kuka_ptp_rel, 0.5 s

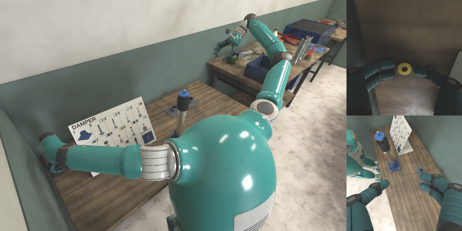R joints 113 86 -79 60 -38 103 -162, 494 -369 487, 5 64 -77, 100 -9 -1, 62, tips 0 -40 139, 12 39 140, -12 39 140. L joints 63 66 -72 39 -78 66 -94, 495 587 -1, 0 0 -100, 22 -97 0, 34, tips 0 26 129, 12 -25 130, -12 -25 130. Torso joints 464. Base. Camera -279 370 921, 65 -38 -66, -47 -88 5

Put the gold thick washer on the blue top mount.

R: GRIP(61.7)
L: PTP_REL {A1 0.07, A2 0.32, A3 0.00, A4 0.47, A5 -0.05, A6 0.11, A7 0.23}
L: GRIP(21.9)
L: SET_thumb({thumb_x 0.0, thumb_y -3.2, thumb_z 0.2})
L: SET_index({index_x 0.0, index_y 5.5, index_z -0.1})
L: SET_middle({middle_x 0.0, middle_y 5.7, middle_z 0.0})
